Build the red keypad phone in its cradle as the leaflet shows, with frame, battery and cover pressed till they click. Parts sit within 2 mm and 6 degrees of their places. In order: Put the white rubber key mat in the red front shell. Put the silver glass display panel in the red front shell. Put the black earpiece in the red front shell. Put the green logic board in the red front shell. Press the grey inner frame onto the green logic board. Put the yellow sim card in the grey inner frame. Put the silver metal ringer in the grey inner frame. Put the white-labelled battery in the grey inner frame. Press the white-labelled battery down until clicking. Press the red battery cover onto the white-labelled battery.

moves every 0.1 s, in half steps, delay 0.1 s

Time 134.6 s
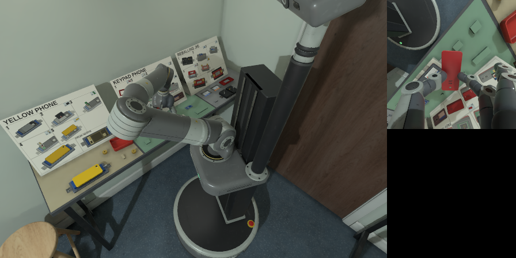C546 R459687458491599508402490516024t500477676i530603673m500524678r470600674e452597355

R551514542492546494500
R544516538493546495500e476508563
R536518532493544495500e476514559
R528522527493544495500
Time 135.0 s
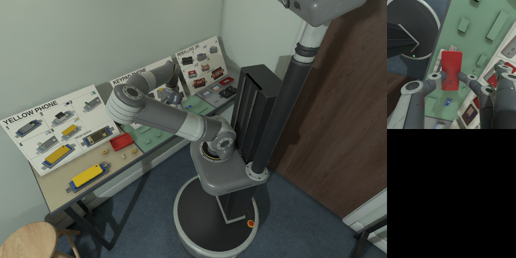C546 R470691467497600503414496550024t500477676i530603673m500524678r470600674e446597372

R518524520495538497500
R509524511497530498500
R503526507498520499500
R499526504500510500500
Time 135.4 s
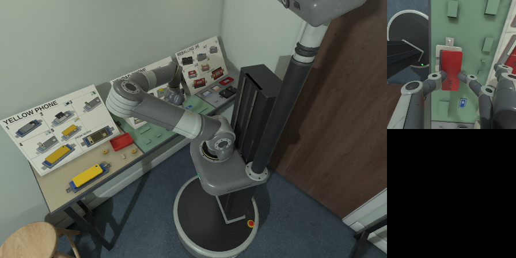C546 R474696471500600499430500572024t500477676i530603673m500524678r470600674e442599382

R501514503
R501504498
hold
hold
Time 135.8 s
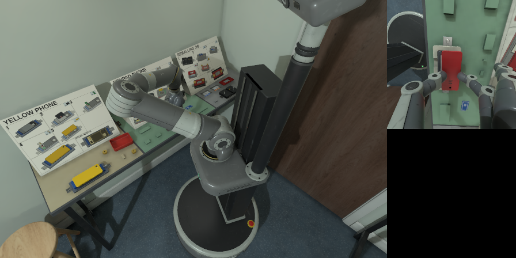C546 R474699471500600499432500574024t500477676i530603673m500524678r470600674e441601384

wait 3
R504500498
R508500496
R506500495500502500500
R503500495
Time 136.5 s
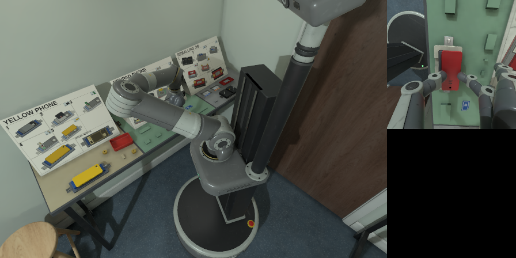C546 R475699471500600500432500573024t500477676i530603673m500524678r470600674e441600383

R506500495
R510500492
R508504496
R503508499
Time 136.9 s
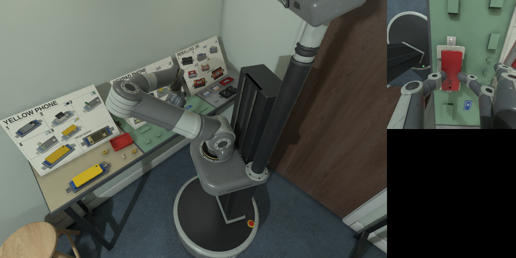C546 R476699470500600500433500574024t500477676i530603673m500524678r470600674e442600382

R500510500
R500508500
R500508500
R500508500
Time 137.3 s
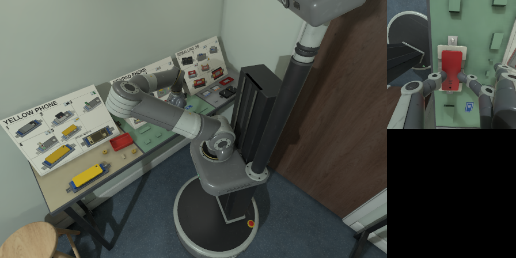C546 R477701469500600500433500574024t500477676i530603673m500524678r470600674e441601383

R500510500
R500514500
R501518498
R501520498
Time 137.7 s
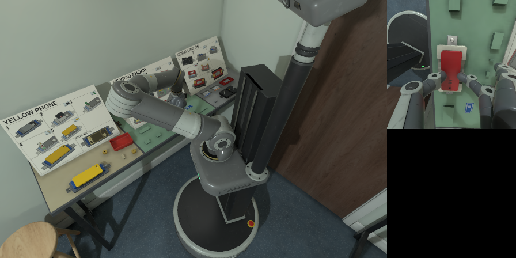C546 R477702470500600500433500574024t500477676i530603673m500524678r470600674e441601383

hold
hold
hold
R500512500e492512497
R500506500
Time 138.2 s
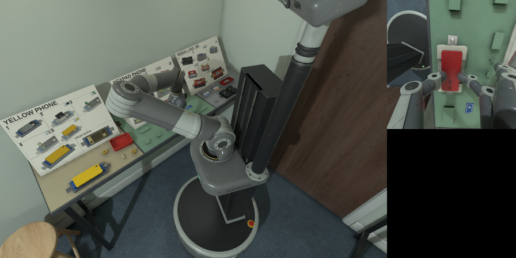C546 R477702470500600500433500574024t500477675i530603673m500524677r470600674e441601384

R501502498
R501498498t500505499i500499500
Rt500502499i500505497m500494498r500507496
Rt500498500i500515490m500499499r500516490
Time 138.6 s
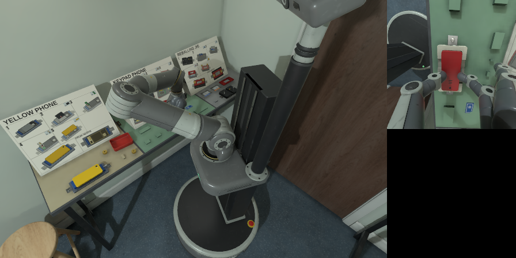C546 R477702470500600500433500574024t500477676i530602673m500524678r470600674e441602383

Rt500495500i500519486m500502500r500516490
Rt500494500i500515489m500503500r500515489
Ri500510492r500511491
Rr500508494
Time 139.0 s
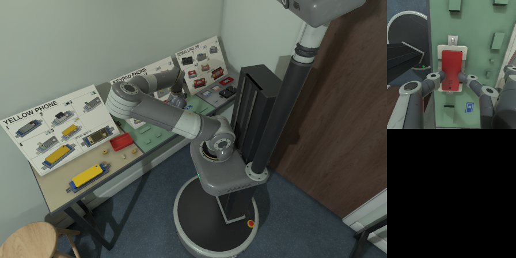C546 R477702469500600500433500574029t500473676i530620661m500525678r470617663e441602383

Rt500499500
hold
Ri500502498
hold
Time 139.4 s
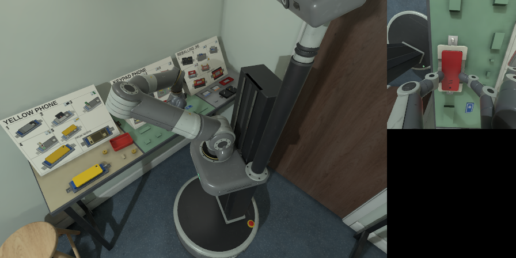C546 R477702469500600500433500574033t500471676i530623659m500527678r470625657e441602383

R500498500t500495500m500505500
R500488500t500487500i500503497m500513500
R500474500503500499500t500482500m500518500
R500458500508500503500
R501444498513500509500
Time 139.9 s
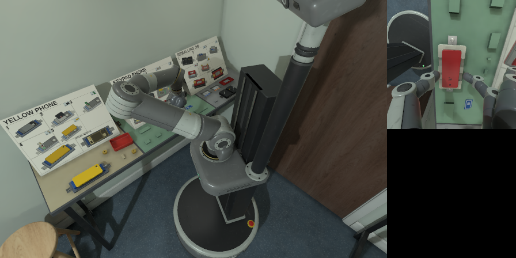C546 R477698470499600501433499574060t500458676i530623659m500541678r470625657e442601381

R502434497520500514500
R502426497524500514500e525486432
R501426496524500514500e522496430
R501432496523500513500
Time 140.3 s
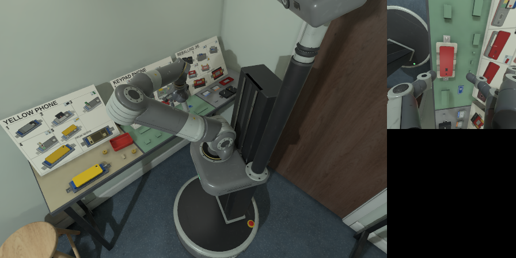C546 R477682469489598517434480572070t500453676i530622659m500545678r470625657e447596369

R501440498518500510500
R502448501513500506500
R502462501
R500474500502500501500
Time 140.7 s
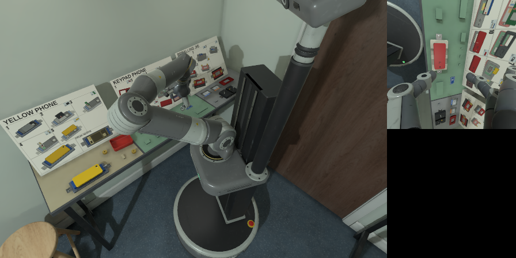C546 R477669469482594529436466569070t500453676i530622659m500545678r470625657e452595358

hold
R500498500
R500500500
hold
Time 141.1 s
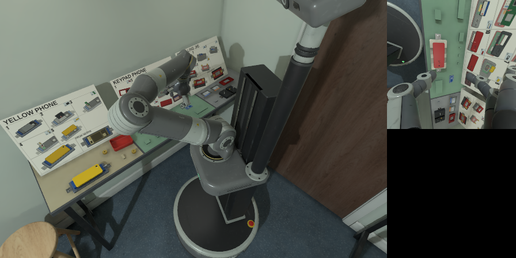C546 R477667469482594529436466569070t500453676i530622659m500545678r470625657e453595357

hold
hold
hold
hold
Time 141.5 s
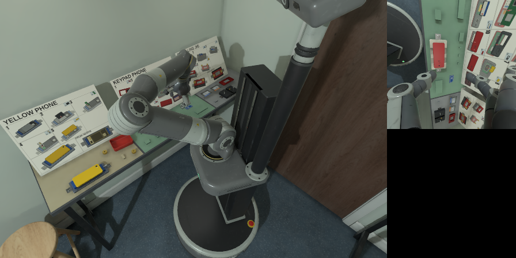C546 R477667469482594529436466569070t500453676i530622659m500545678r470625657e453595357

hold
hold
hold
hold
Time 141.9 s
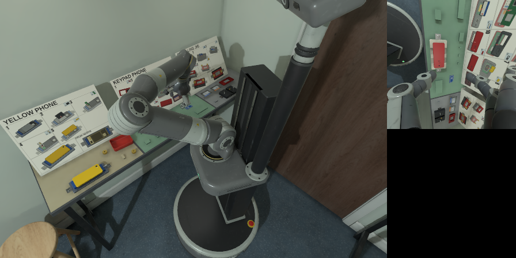C546 R477667469482594529436466569070t500453676i530622659m500545678r470625657e453595357

done
